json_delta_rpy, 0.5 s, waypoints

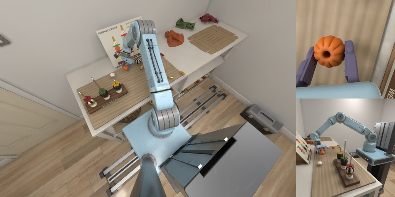R 630 -55 75, -18 52 -84, 94 33 1, 45. Camera -8 147 703, 37 -27 -89, -58 -81 0

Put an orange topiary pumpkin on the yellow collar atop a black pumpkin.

{"arm": {"position": {"x": -127.9, "y": 97.3, "z": 114.5}, "rotation": {"roll": 0.3, "pitch": 0.2, "yaw": -3.7}, "grip": 0.52}}
